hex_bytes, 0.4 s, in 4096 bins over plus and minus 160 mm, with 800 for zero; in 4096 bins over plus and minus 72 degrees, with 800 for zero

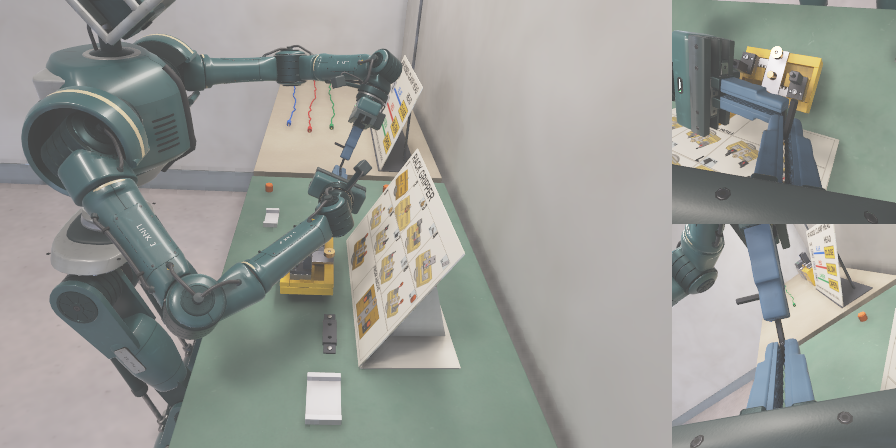R 28 475 984, 4 5 100, 93 37 -6, 4. L 44 442 1012, -37 83 -43, -7 43 90, 4. Base. Camera 705, 2 53 85, 100 -5 0

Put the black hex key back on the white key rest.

800800800800800800FEE7F88007FF8007F97FFC2D800800800
